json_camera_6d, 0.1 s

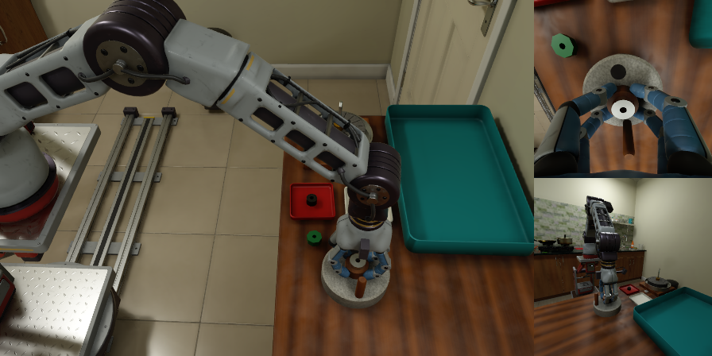R 171 164 849, 4 67 75, 99 8 -13, 17, tips 20 -15 144, 18 17 145, -18 19 145, -18 -20 145. Camera 1624, -5 -66 -75
{"arm": {"position": [0.171, 0.164, 0.849], "rotation": [0.143, -0.743, 0.654, 0.989, 0.077, -0.129], "gripper": 0.017, "thumb": [0.020, -0.015, 0.144], "index": [0.018, 0.017, 0.145], "middle": [-0.018, 0.019, 0.145], "ring": [-0.018, -0.020, 0.145]}}

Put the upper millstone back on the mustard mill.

{"arm": {"position": [0.170, 0.143, 0.828], "rotation": [0.142, -0.743, 0.654, 0.989, 0.074, -0.130], "gripper": 0.002, "thumb": [0.018, 0.012, 0.129], "index": [0.018, -0.025, 0.117], "middle": [-0.018, -0.026, 0.116], "ring": [-0.018, 0.026, 0.115]}}
